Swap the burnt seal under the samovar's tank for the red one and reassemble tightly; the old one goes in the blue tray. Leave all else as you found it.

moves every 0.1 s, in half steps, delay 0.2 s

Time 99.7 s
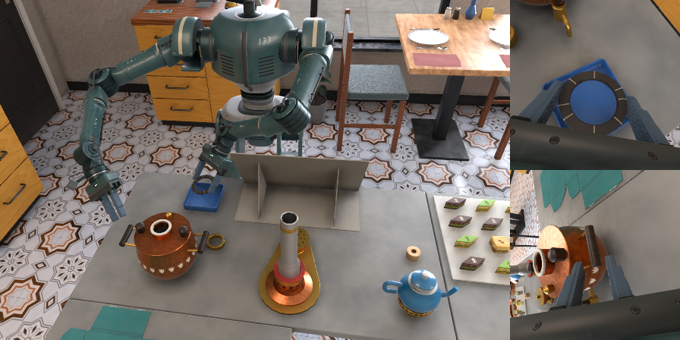C540 R386714459543567439422562513030e360658565 L440737516450575457435500576086e518658500

L496546495e513548513
L498544499e505538513
L500540500e510538514
L500534500e514542515
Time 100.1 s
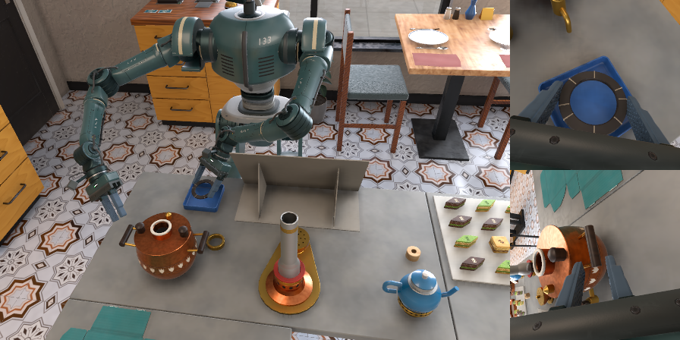C540 R386715459543567439422562513030e360658565 L439743515450575457435500576086e520664502

L500520500e513528509
hold
hold
L500500500
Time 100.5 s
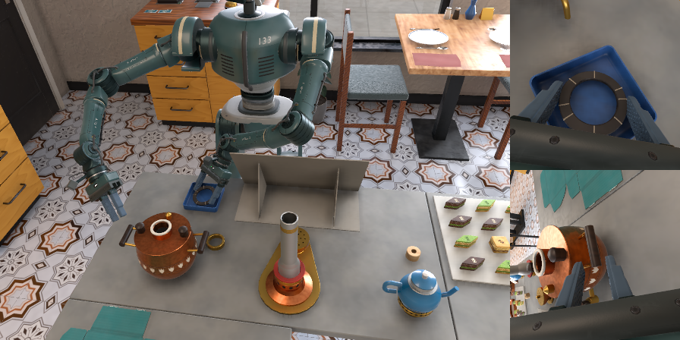C540 R386715459543567439422562513030e360658565 L439750515450575457435500576086e522672504

L500500500500500500510
L500500500500500500509
hold
hold
L500496500
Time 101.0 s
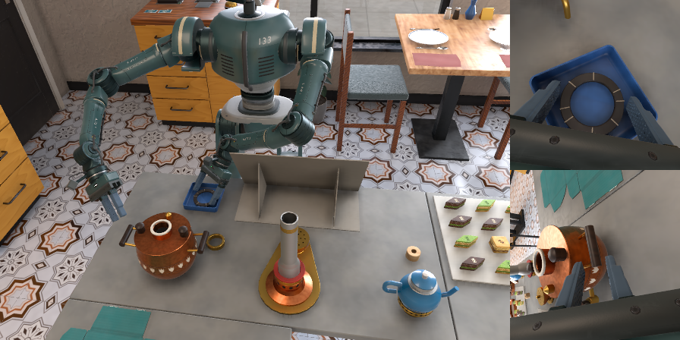C540 R386714459543567439422562513030e360658565 L439750515450575457435500576095e522672504

L503474502
L503448502500500500460
L497428493503498502460
L487422477504494505460
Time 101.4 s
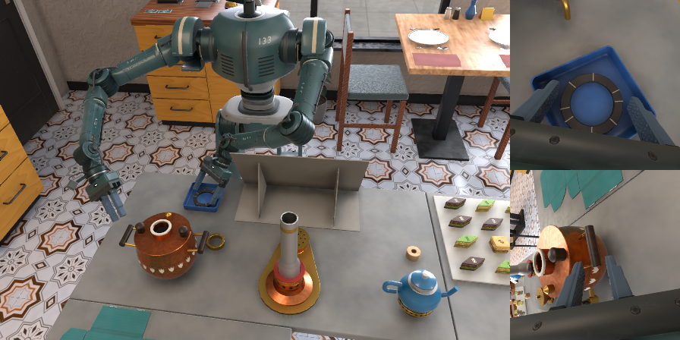C540 R386714459543567439422562513030e360658565 L440748515450575457435500576095e522671504

L469420450506490509460
L454424429509486511462
L446428417511484512500
L445428414511482512500
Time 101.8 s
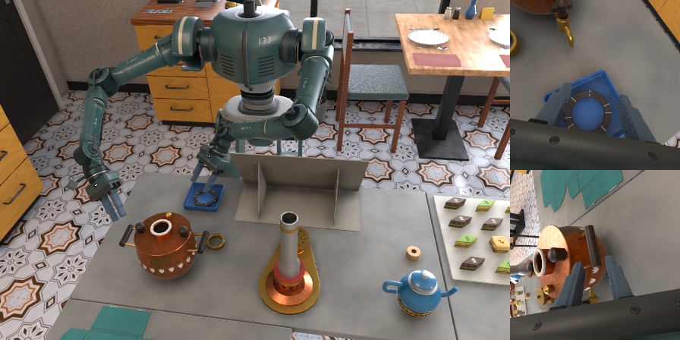C540 R386714459543567439422562513030e360658565 L437733511449575457432496573059e524662499

L443428413511482515500
L446426412511484515500
L456430409513482516500
L472436403515478517500
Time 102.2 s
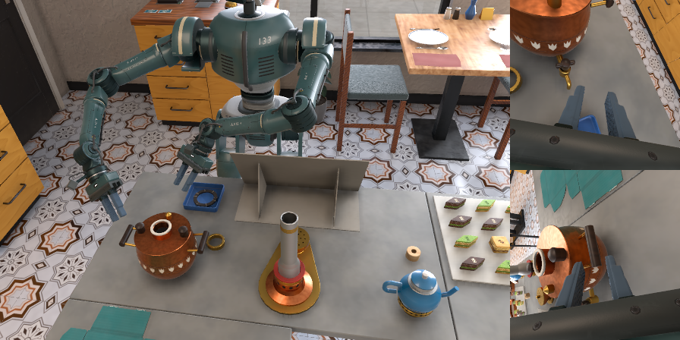C540 R386714459543567439422562513030e360658565 L425717493448574457424484563030e522654497

L505454401517476521500
L538474402519474522500
L573500414519476522500
L594518431515478520500
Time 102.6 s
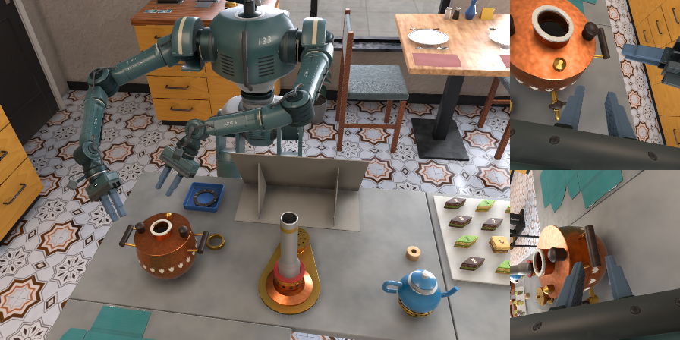C540 R386714459543567439422562513030e360658565 L419705473445572457419468549030e523650496

L604530443515480517500
L606534451516482516500
L605536456516482516500
L599534459514484515500
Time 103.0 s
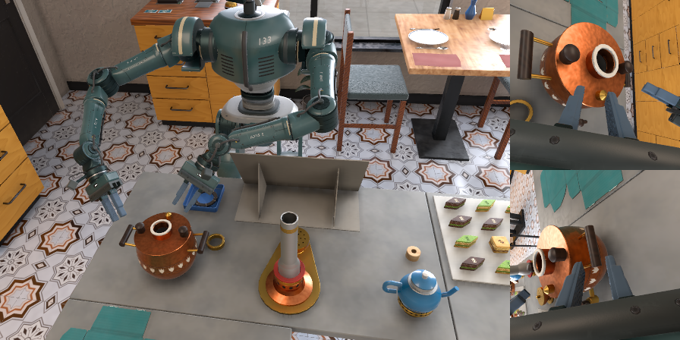C540 R386714459543567439422562513030e360658565 L437707458442569456418451530030e541654494

L579528467511488512500
L553518476507490507500
L528510488
hold
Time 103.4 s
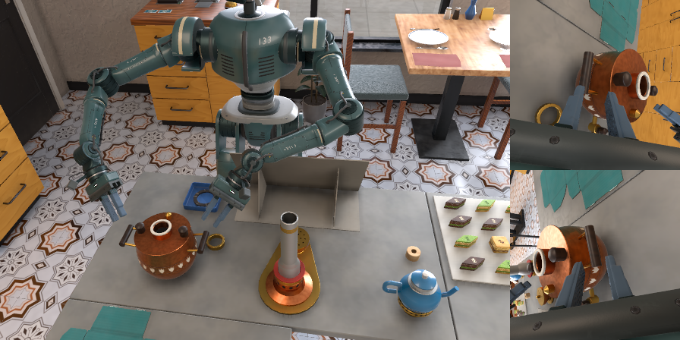C540 R386714459543567439422562513030e360658565 L457714449440567457422440516030e559658497

L500502500500500500500
L500500500
R502502497 L497502498
R509512484 L484512491
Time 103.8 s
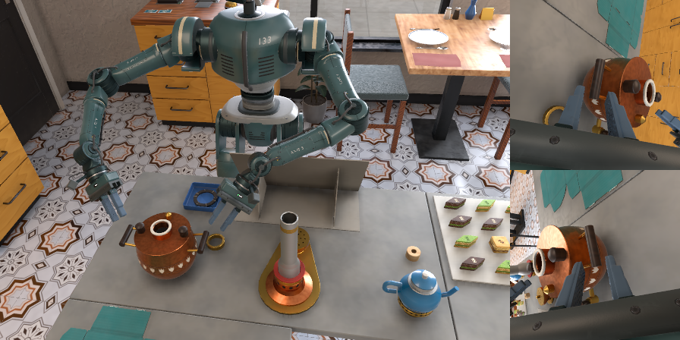C540 R386714459543567439422562513030e360658565 L461715448440567456422439513030e561659497

R516524472 L467526485499500502500
R521530466 L461536478
R523532467 L463536477
R521532469 L465534476
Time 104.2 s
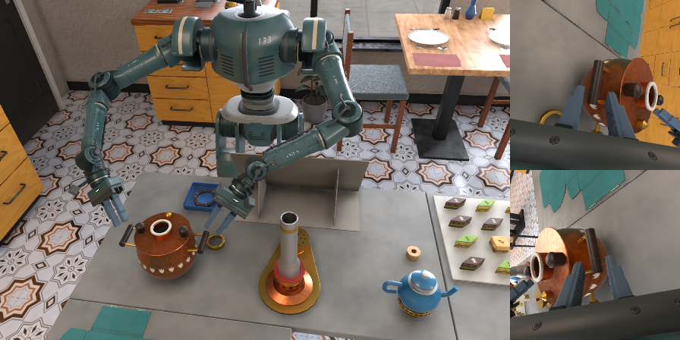C540 R388718456543567439422562513030e362659562 L456719445440566456423438513030e557660497

R522532471 L469534479
R518528474 L472532481
R516524477 L476526481
R509516487 L486514488
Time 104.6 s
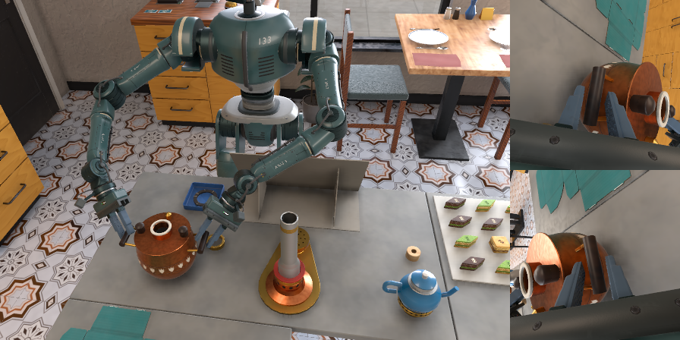C540 R392724449543567439422562513030e367664554 L449726441439566456423438513030e546664497

hold
L496506499
R503504499500498500470 L496506499500500500470
hold
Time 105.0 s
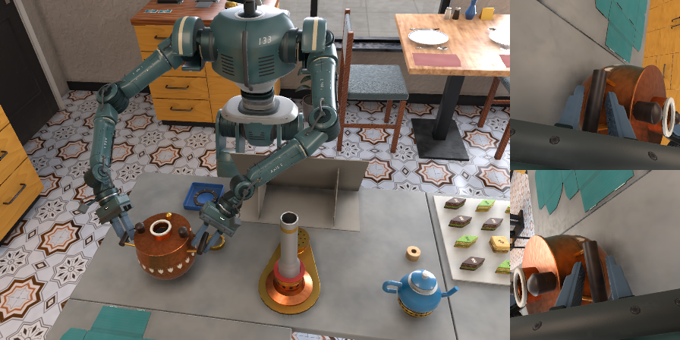C540 R394726447543567439422562513030e370666551 L447728439439566456423438513030e541664497

L497506501
hold
R501500498500500500500
hold
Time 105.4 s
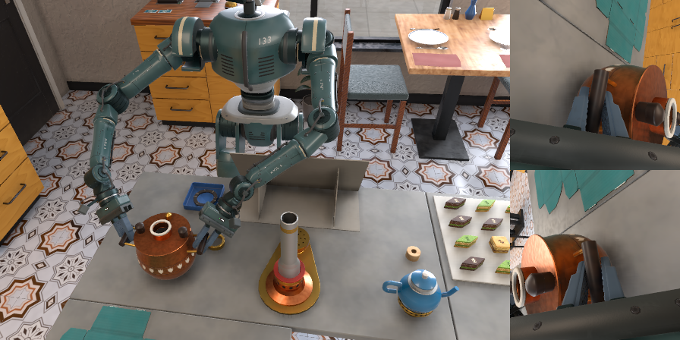C540 R394727447543567439422562512018e370667551 L447729439439566456423438513018e541665498

hold
R501478498 L499478502
R501454498 L499454502
R499430497 L498430499
R499416502 L497420501
R497406501498502499500 L495410497500504500500
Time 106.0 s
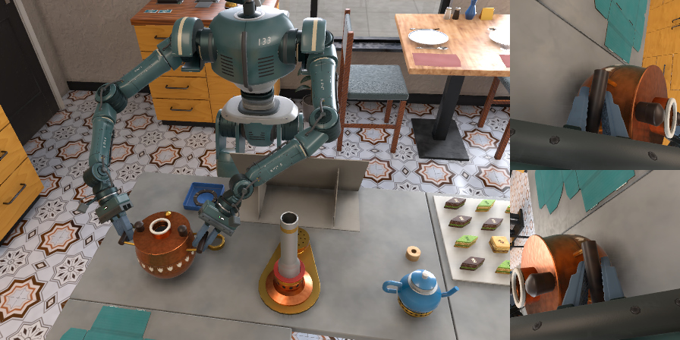C540 R394724447543567440422562513018e369665552 L447725438440566456423438513018e542663497

R497398501498504499500 L496400492498506499500e509438484
R497394501498506499500 L496394492498506499500e509432487
R496392502 L495392494498506499500
R494390501498504499500 L493388493500506500500
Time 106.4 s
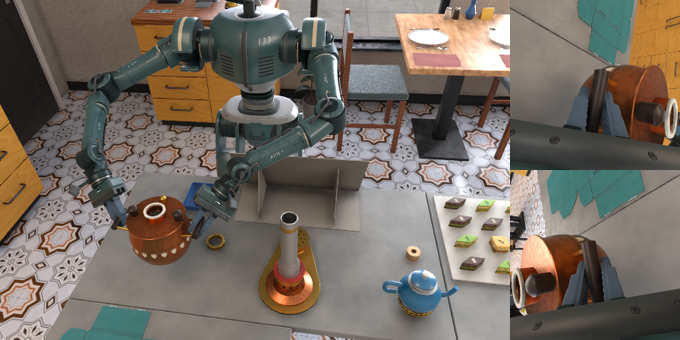C540 R393706447542567439422561514018e364656554 L446708438439566457423438514018e545653494

R496390499498506499500e489452505 L494388491499506502500
R497392501498506499500 L496390492499506502500
R496392502498506499500 L496390492499506502500
R494390501498506499500 L493390493499506502500
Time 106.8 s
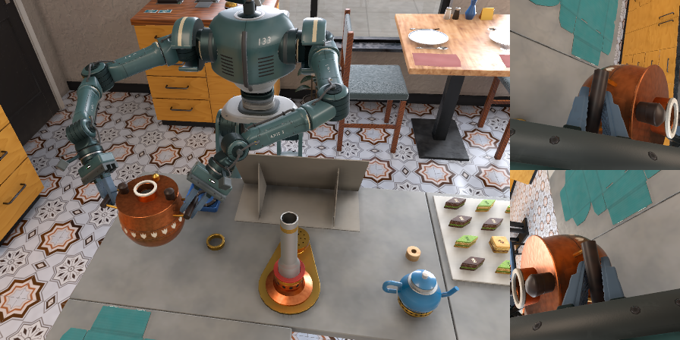C540 R393684447539567437423561517018e361646556 L445686436437567459423438517018e545642492

R494392501498506499500 L493392493499506502500e489454502
R494396501498506499500 L496396492499506502500e486452503
R496402502499506497500 L496400492499506502500
R493420503499510497500 L490420486499510502500
